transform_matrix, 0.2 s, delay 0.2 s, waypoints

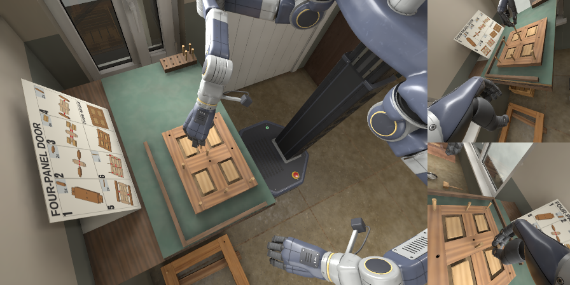R 516 -7 142, 0 -1 -100, 74 67 0, 1, tips 15 38 125, 24 53 126, 6 54 125, -10 41 61, -22 41 55. L 434 385 143, 0 0 -100, -71 70 0, 45, tips 14 -17 125, 21 -78 126, 4 -77 126, -13 -78 122, -28 -80 109. Base. Camera 657 256 825, -23 -32 -92, -90 42 8
right matrix: -0.674 0.739 0.002 0.516 0.739 0.674 -0.005 -0.007 -0.005 -0.002 -1.000 0.142; gripper: 0.001; thumb: 0.015 0.038 0.125; index: 0.024 0.053 0.126; middle: 0.006 0.054 0.125; ring: -0.010 0.041 0.061; little: -0.022 0.041 0.055
left matrix: -0.701 -0.713 0.002 0.434 -0.713 0.701 0.002 0.385 -0.003 0.000 -1.000 0.143; gripper: 0.045; thumb: 0.014 -0.017 0.125; index: 0.021 -0.078 0.126; middle: 0.004 -0.077 0.126; ring: -0.013 -0.078 0.122; little: -0.028 -0.080 0.109
base: 0.000 0.000 0.000

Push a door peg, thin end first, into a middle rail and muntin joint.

right matrix: -0.673 0.739 0.004 0.509 0.739 0.674 -0.003 0.042 -0.005 0.001 -1.000 0.126; gripper: 0.000; thumb: 0.016 0.043 0.123; index: 0.023 0.050 0.124; middle: 0.006 0.051 0.124; ring: -0.010 0.040 0.061; little: -0.021 0.041 0.055
left matrix: -0.700 -0.715 0.006 0.434 -0.715 0.700 -0.001 0.384 -0.004 -0.005 -1.000 0.143; thumb: 0.015 -0.017 0.125; ring: -0.013 -0.079 0.122; little: -0.028 -0.079 0.109
base: 0.001 0.000 0.000
